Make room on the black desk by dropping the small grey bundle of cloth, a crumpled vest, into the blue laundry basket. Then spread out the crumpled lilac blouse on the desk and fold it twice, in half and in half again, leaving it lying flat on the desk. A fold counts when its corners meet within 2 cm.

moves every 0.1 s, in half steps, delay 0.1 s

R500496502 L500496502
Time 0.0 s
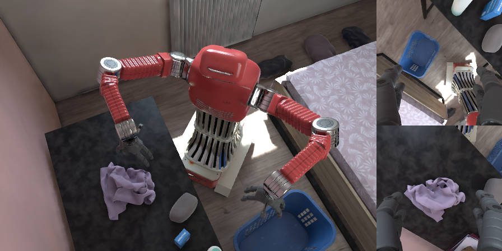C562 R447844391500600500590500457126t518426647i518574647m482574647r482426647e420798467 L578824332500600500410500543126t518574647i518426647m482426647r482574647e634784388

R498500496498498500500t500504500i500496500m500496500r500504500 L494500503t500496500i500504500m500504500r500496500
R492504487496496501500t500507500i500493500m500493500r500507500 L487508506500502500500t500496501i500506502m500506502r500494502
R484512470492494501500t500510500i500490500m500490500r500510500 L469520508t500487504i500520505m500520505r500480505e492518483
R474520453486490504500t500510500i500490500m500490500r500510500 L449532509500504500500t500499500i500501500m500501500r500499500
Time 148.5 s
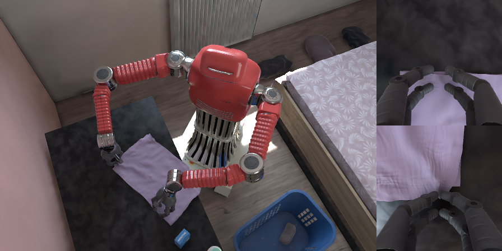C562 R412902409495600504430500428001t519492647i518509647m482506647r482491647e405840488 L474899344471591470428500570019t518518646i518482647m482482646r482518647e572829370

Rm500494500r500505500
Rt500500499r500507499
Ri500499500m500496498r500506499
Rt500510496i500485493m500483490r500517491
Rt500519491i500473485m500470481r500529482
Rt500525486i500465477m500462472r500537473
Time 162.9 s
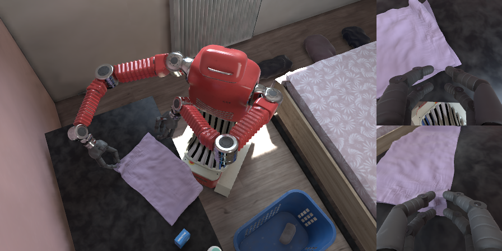C562 R415891399562571465451500413012t519486647i518514647m482514647r482486647e404848498 L471889439451584477458501591019t518518646i518482647m482482647r482518647e544819387

hold
hold
hold
R502498500501496504500t500497500i500503500m500503500r500497500 L507496491502500502500t500504501i500496500m500497500r500503500
R502498500501494508500t500493500i500506500m500506500r500494500 L518492480505502505500t500508501i500493500m500493500r500507500
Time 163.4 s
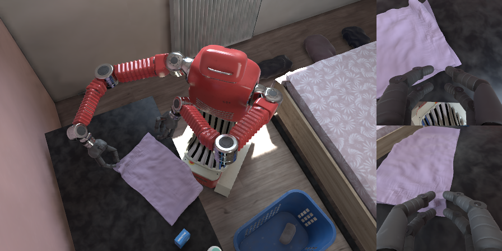C562 R415890399562571466451500413012t519486647i518514647m482514647r482486647e404847497 L471889439451584478459500591019t518518646i518482647m482482647r482518647e545820386

R503498496500488512500t500490500i500509500m500509500r500490500 L533490459509504511500t500510500i500490500m500490500r500510500
R505496493496482517500t500489500i500511500m500511500r500489500 L547488443512504515500t500511500i500488500m500489500r500512500
R507498491497478521500t500489500i500511500m500511500r500488500 L559484428515504520500t500511500i500488500m500488500r500512500e634512430
R507498491497476525500i500508500r500492500e501484478 L566482421517506522500t500510500i500489500m500489500r500511500
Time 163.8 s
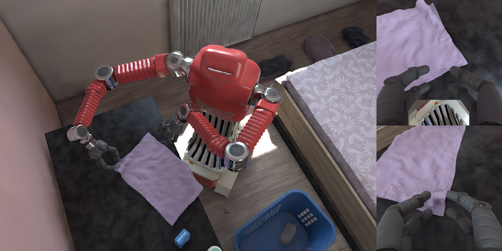C562 R416890398558576470459496409030t519476647i518522647m482522647r482477647e404847495 L477887431445582484461492592039t518528647i518473647m482473647r482527647e558821377

R507496491495474527500 L567484423517504522500
R507496491495474527500 L565490425519500522500
R507498493495474525500 L560498438521494519500
R507498491495474525500 L558504450522490517500
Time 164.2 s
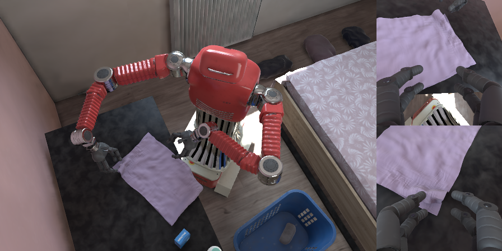C562 R417891396546586479482486403045t519469647i518530647m482530647r482470647e405844489 L492884412430572497466471589059t518538647i518463647m482462647r482538647e602830366

R507498491495474525500 L556510463524484513500e610540512
R507498493497474527500 L554516469528480513500e601538519
R507498493497474527500 L553518471528480513500
R507498491495476525500 L551518471528480513500
